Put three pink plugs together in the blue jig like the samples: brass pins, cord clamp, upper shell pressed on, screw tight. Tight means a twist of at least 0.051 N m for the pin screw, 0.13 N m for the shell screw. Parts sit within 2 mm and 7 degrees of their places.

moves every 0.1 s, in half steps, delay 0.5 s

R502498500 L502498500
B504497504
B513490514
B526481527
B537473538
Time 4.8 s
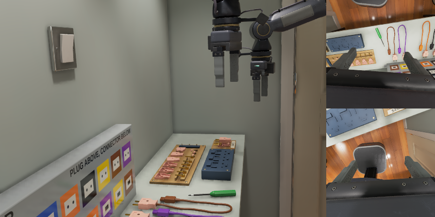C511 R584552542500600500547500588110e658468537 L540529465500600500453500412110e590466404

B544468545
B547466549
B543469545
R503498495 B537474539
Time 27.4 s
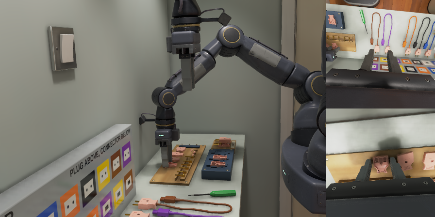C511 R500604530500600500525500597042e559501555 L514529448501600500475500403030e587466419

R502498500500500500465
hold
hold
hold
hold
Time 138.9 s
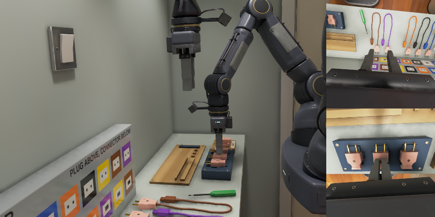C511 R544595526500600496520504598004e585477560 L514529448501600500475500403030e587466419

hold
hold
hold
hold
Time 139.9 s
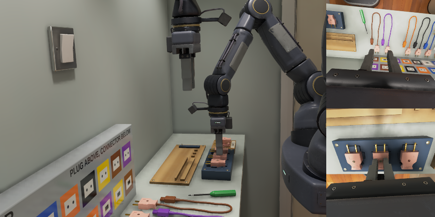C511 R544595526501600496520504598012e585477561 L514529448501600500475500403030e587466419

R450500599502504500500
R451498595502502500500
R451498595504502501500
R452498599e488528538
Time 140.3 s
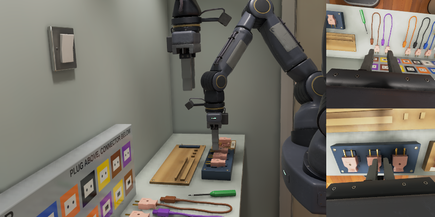C511 R540592535500600496520504598015e587478566 L514529448501600500475500403030e587466419

R452500599502502502500
R453502594502504502500
R461508581
R469516564
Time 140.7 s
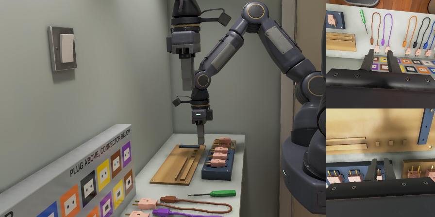C511 R529592556500600497523503597015e585482574 L514529448501600500475500403030e587466419

R482526537502500500500
R493532514
R498522502
hold
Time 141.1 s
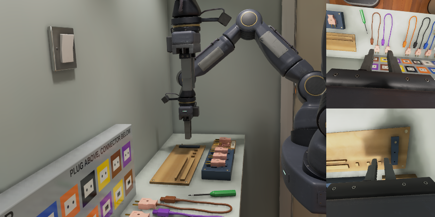C511 R519593576500600499525501597015e582489581 L514529448501600500475500403030e587466419

R502498500
hold
hold
R502504500
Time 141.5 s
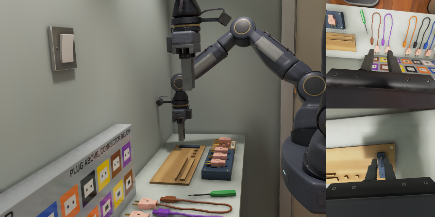C511 R515599583501600499525500597015e578494582 L514529448501600500475500403030e587466419

R504510499
R504514499
R504512499
R502506500500502502500
R502502500
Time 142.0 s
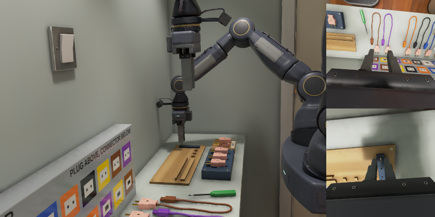C511 R515599583500600500525500597015e578494582 L514529448501600500475500403030e587466419

hold
R502498500500500500485
hold
hold
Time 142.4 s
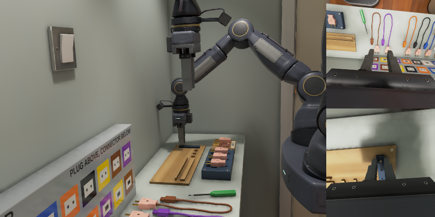C511 R516602583500600500525500597015e578495583 L514529448501600500475500403030e587466419

hold
hold
hold
hold
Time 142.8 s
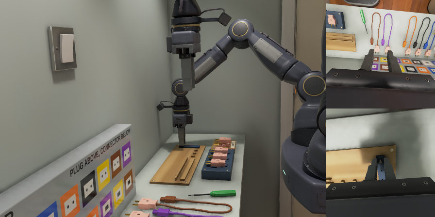C511 R516602583500600500525500597012e578495583 L514529448501600500475500403030e587466419

hold
R502478500
R503458497
R513444483500500498500
R528444467501498494500
R545458445500498490500
R559482425497500486500
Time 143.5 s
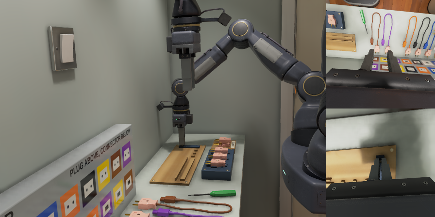C511 R516602583500600500525500597004e578494582 L514529448501600500475500403030e587466419

R569494413496500482500
R572498410498500482500
R572498410498500482500
R572498410498500484500e503488479
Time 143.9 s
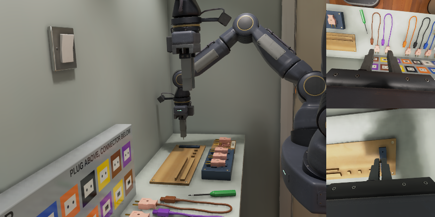C511 R519591579502600500525499597004e583487579 L514529448501600500475500403030e587466419

R566498418497500484500
R558500430497500486500
R540502450498500490500
R524506472
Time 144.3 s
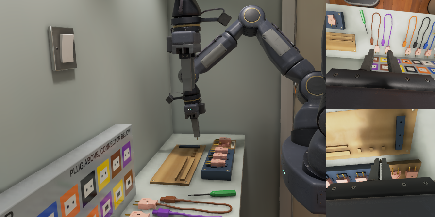C511 R533590561514599498525498597004e585482573 L514529448501600500475500403030e587466419

R510506490
R503504497
hold
hold
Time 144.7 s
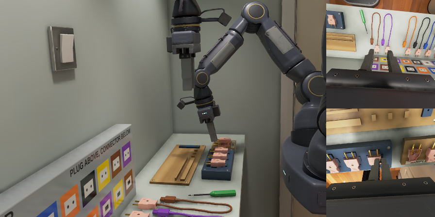C511 R546590544524597497524497597004e585480569 L514529448501600500475500403030e587466419

hold
R502500500
hold
R502500500500500498500
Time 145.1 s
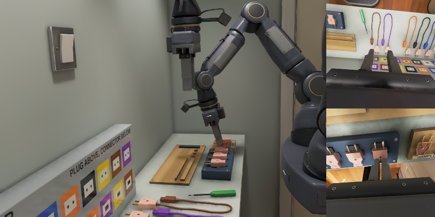C511 R548591542525597497524497597004e585481569 L514529448501600500475500403030e587466419

hold
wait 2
R502502502502500500500
R500506502504500499500
R500508502
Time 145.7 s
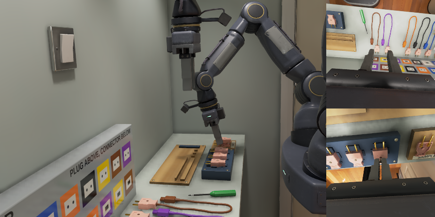C511 R548591542526596497524497597004e584481569 L514529448501600500475500403030e587466419

R502508502
R504506499
R504504499
hold
hold
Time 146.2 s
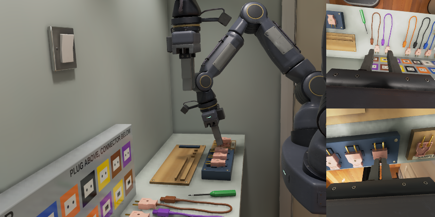C511 R547592542527596498524495597004e583482568 L514529448501600500475500403030e587466419

R500500500
hold
hold
R500498502
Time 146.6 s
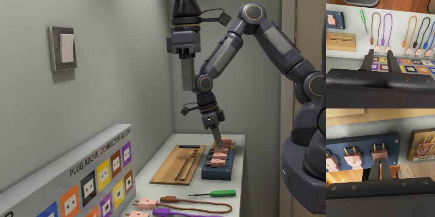C511 R548593542527596498524495597004e582482568 L514529448501600500475500403030e587466419

R500500502501500504500
R500500500501500506500
R502500500503500512500
R502500500503500516500
R504500499504500520500
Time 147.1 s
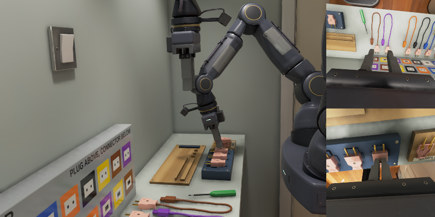C511 R547593542527596498524495597004e582482568 L514529448501600500475500403030e587466419

R504500499504500520500
hold
R502500500501500504500
hold
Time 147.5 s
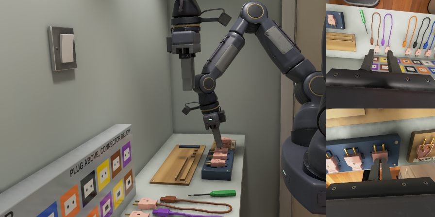C511 R548594542519598500525495597004e585480567 L514529448501600500475500403030e587466419

hold
R504500499502500510500
R508502498504500518500
R508502498503500516500
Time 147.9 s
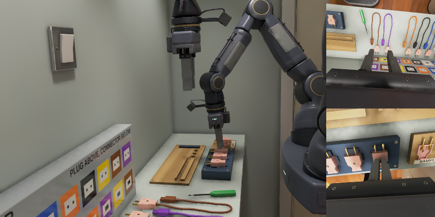C511 R548594542511599502525495597004e588478566 L514529448501600500475500403030e587466419

R506504501
hold
R504504501
hold
R502500500502500498510
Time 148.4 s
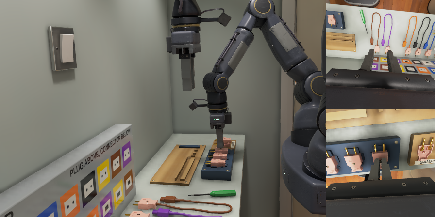C511 R548594542503600504525496597004e591475565 L514529448501600500475500403030e587466419

R502498500500500498508
R502500500500500500500
hold
hold
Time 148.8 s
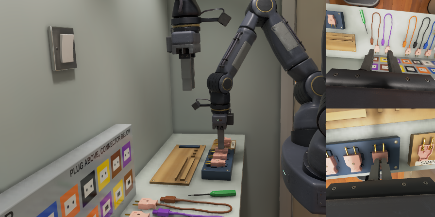C511 R548595542501600504526496597004e590475565 L514529448501600500475500403030e587466419

hold
hold
hold
R502480500 L508518508500498500500
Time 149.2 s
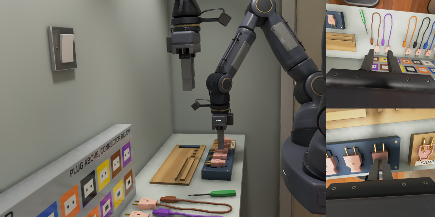C511 R549595542502600505525495597014e590476564 L514529448501600500475500403030e587466419

R500460498496500501500 L516540517500494502500
R489438488482500504500 L523564528500492502500
R480422476467500509520 L529582537500490500500
R472410467456500512500 L532594544500490500500
R467406462448500514500 L534598544500488500500
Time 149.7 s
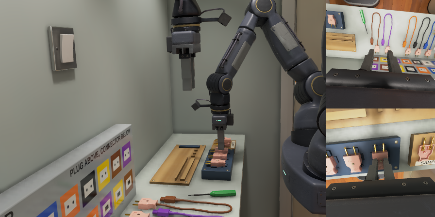C511 R549594542502600505526495597012e591475564 L515530448501600500475500403030e587466419

R467402460444500515500 L534600544500488500500
R465402461442500515500 L534600544500488500500
R467404462446500514500 L534600544500488502500
R470412466452500513500 L534598542500488502500
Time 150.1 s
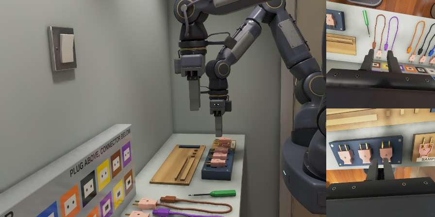C511 R545578537496599484525516595017e603472571 L520547455500600500482500402030e586466420

R477432472463500510500 L531600538500488500500
R486456483475500508500 L528600535500490500500
R496478491486500503500 L520596526500494502500
L514588515502496502500
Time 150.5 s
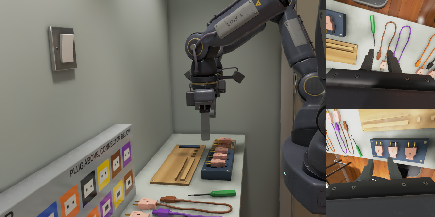C511 R537558530486584447521555581032e612472577 L527568465500600500491500400030e579467425

R502498498 L508570507
R502500498 L504548499
L502524500
hold
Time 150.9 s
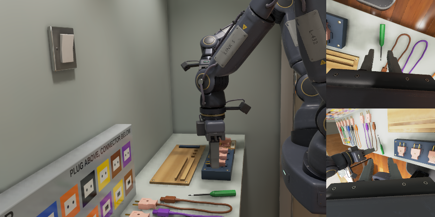C511 R533548526482571432518571569032e614473579 L532590472500600499498499400030e567470437

hold
hold
hold
hold
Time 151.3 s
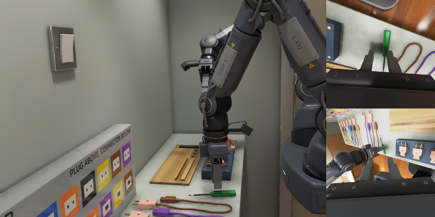C511 R533548526482571432518571568032e614473579 L533602473500600500499500400030e559474444

hold
L500500498
L499500496
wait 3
L504484499
L505472497
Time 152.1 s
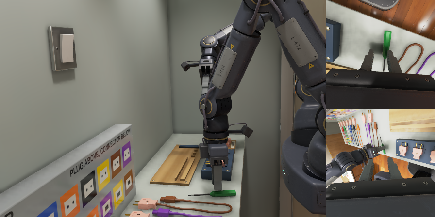C511 R533548526482571432518571568032e614473579 L533602473500600500499500400030e559475444

L511474493500498500500
L516484490500496500500
L518498488500496500500
L518510488
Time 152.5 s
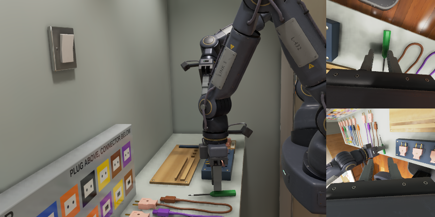C511 R533548526482571432518571568032e614473579 L533601473500600500499500400030e560474443

L512520491500498500500
L507524494
hold
L502504500
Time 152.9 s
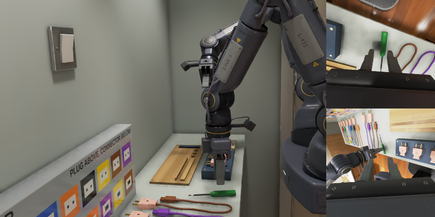C511 R533548526482571432518571568032e614473579 L536597471500600500501500400030e564472440

hold
hold
hold
L489508498
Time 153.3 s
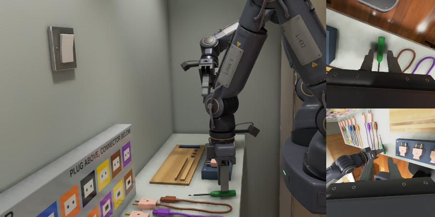C511 R533548526482571432518571568032e614473579 L537601470500600500502500400030e561473443

L481518498
L485524499
L496522501
L500514500
hold
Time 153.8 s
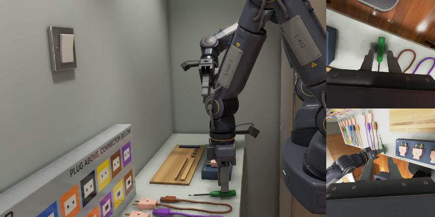C511 R534548526482571432518571568032e614473579 L536602470500600500502500400030e560474443

hold
L502498498500500500470
hold
hold
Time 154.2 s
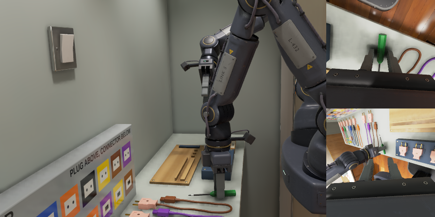C511 R533548526482571432518571568032e614473579 L534607470500600500502500400030e556476446

hold
hold
hold
hold
hold
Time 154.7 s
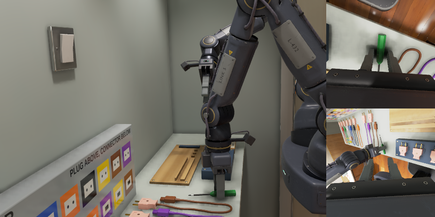C511 R533548526482571432518571568032e614473579 L534607470500600500502500400023e556476446

L502480500
L502458502
L502432508502494498500
L502416518505486493500
L500414539513470483500
L499422560521454475500
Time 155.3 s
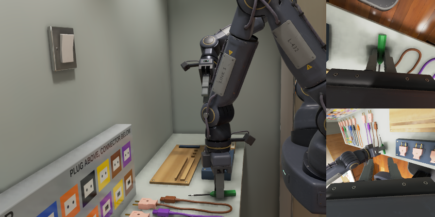C511 R533548526482571432518571568032e614473579 L534606470500600500502500400015e557476445

L498434572526442468500
L497446577528438467500
L496454575528438467500
L494454575528438467500
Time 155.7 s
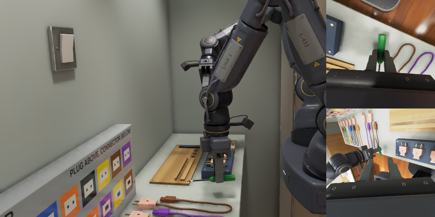C511 R534548525482571432518571568032e614473579 L534591472503600503509502400015e567470436

L494452575528438467500
L492450575528438467500
L490450574526440470500
L490454568524446472500
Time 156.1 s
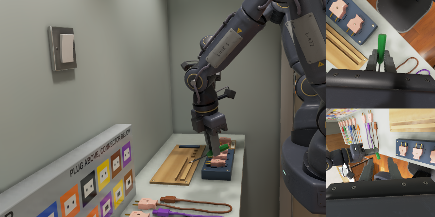C511 R533548526482571432518571568032e614473579 L533578488520595525551512415015e566471434

L493464553520458479500
L495476534513472485500
L498486517507486492500
L499494506
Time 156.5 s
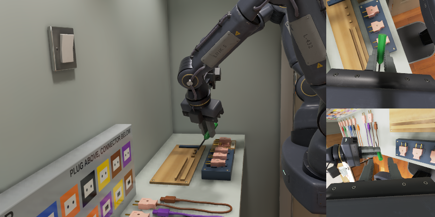C511 R533548526482571432518571568032e614473579 L532568504523582553586509449015e565472433

hold
hold
hold
hold
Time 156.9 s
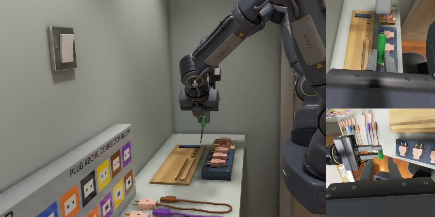C511 R533548526482571432518571568032e614473579 L530562514518571568597500474015e565472432

R497512488500498500500
R492526475498498500500
R492534465
R494534464
R495530468500500500500
R496526472
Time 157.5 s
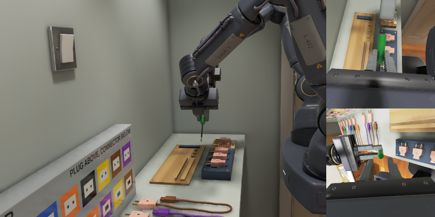C511 R533548525482571432518571568032e613473579 L530561514518571568597500475015e565472432

R497514484
hold
hold
R504498501500500500468
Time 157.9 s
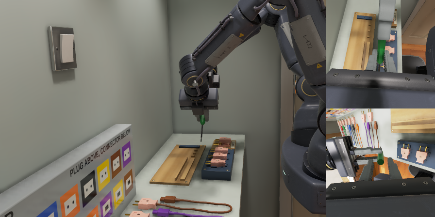C511 R531555519483570431517571568032e606476580 L530561514518571568597500475015e565472432

hold
R502498500
hold
hold
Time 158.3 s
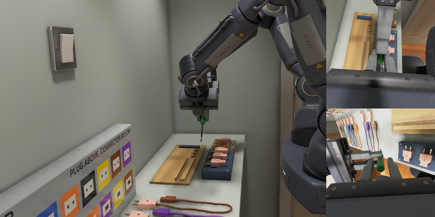C511 R530558516483570431517571568032e604477580 L530561514518571568597500475015e565471432

hold
hold
hold
hold
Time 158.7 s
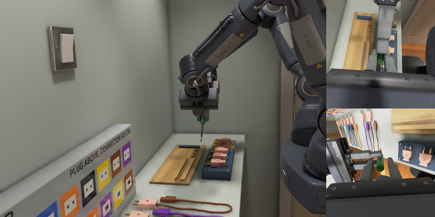C511 R531558516483570431517571568026e604477580 L530561514518571568597500475015e565471432

hold
L502498500500500500516
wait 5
L500492492
L497478478
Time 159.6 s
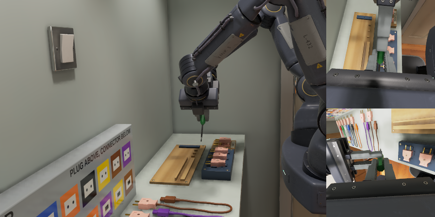C511 R531558516483570431517571568015e604477581 L530561514518571568597500475020e565471432

L494470464
L492470453
R502496498504492507500 L489490451
R501492496512480518500 L490516457
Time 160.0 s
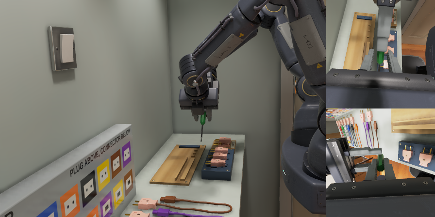C511 R531558516483570431517571568015e604477580 L530561514518571568597500475031e566471432

R504488499523462532500 L498536474502500500500
R508488507530442544500 L505542487506500499500
R513490513536428549500 L511542502508500498506
R517496523538422551500 L516542515510500498500
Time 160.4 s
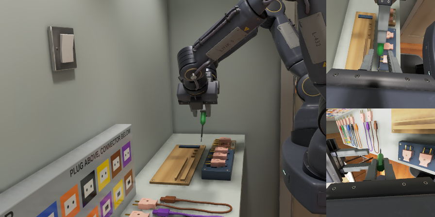C511 R531557516483570431514571569015e604477580 L527556505518571568597500475031e570470427

R523500532537422547500 L523540532512500497500
R527506539534420542500e516500509 L531536546516500497500
R528510543533416540500e517502513 L535534556518500496500
R529512549533414538500 L534534560518500496500
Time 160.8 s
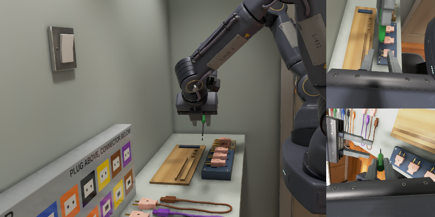C511 R532555517486579441467553578015e605475579 L528564502518568571597500475031e565472427

R531514548532414532500 L533532558518500496500
R533516548531410528500 L536532560518500496500
R531518546530408524500 L535532558518500496500
R530518544530408522500 L534532560518500496500
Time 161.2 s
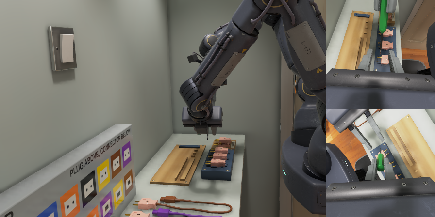C511 R537557525490589456414515550015e609475580 L533573511520560577597500475037e556478429

R527518537529406518500 L531532559516500497500
R523518530527406512500 L527530557512498497500
R517516521526406508500 L522526552
R513514511526402505500 L519522549504500499500
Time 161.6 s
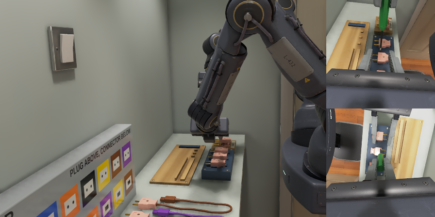C511 R543560535494596472401490488015e613474581 L540580524522549584597500475037e544488431

R509510502521416502500 L515518540
R503506495514442499500 L511514530502500502500
R501502496508470500500 L509508521
R501500496504488501500
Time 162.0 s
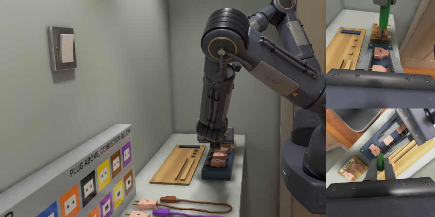C511 R548564542498599489434490426015e613475582 L546587536523542588597500475037e532502435

hold
hold
hold
hold
